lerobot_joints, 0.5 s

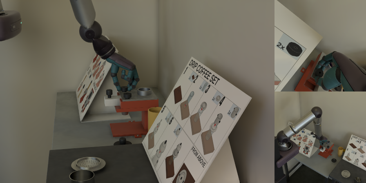R joints 27 59 14 110 -18 -21 -11, 530 -62 108, -1 2 -100, 99 12 -1, 20, tips 13 29 124, 23 64 125, 6 65 125, -10 42 56, -22 42 51. Torso joints 857. Base. Camera 475 -1520 509, 7 96 -28, 100 -7 -1
{"j1.pos": 27.3, "j2.pos": 59.4, "j3.pos": 14.2, "j4.pos": 109.7, "j5.pos": -17.9, "j6.pos": -21.1, "j7.pos": -11.2, "grip.pos": 21, "thumb_x.pos": 12.6, "thumb_y.pos": 29.3, "thumb_z.pos": 124.0, "index_x.pos": 23.5, "index_y.pos": 63.5, "index_z.pos": 124.5, "middle_x.pos": 5.9, "middle_y.pos": 65.2, "middle_z.pos": 124.6, "ring_x.pos": -10.0, "ring_y.pos": 42.4, "ring_z.pos": 56.0, "little_x.pos": -21.7, "little_y.pos": 41.6, "little_z.pos": 51.0, "t1.pos": 857.3, "forward.pos": 0.0, "left.pos": 0.0, "turn_left.pos": 0.0}

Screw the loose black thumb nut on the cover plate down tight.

{"j1.pos": 3.6, "j2.pos": 57.5, "j3.pos": -0.9, "j4.pos": 111.5, "j5.pos": 27.4, "j6.pos": -26.5, "j7.pos": -7.0, "grip.pos": 5, "thumb_x.pos": 17.8, "thumb_y.pos": 43.5, "thumb_z.pos": 120.2, "index_x.pos": 23.0, "index_y.pos": 59.4, "index_z.pos": 123.4, "middle_x.pos": 5.9, "middle_y.pos": 58.6, "middle_z.pos": 122.4, "ring_x.pos": -9.8, "ring_y.pos": 42.1, "ring_z.pos": 56.2, "little_x.pos": -21.2, "little_y.pos": 41.2, "little_z.pos": 51.4, "t1.pos": 856.9, "forward.pos": -0.2, "left.pos": 0.1, "turn_left.pos": 0.0}
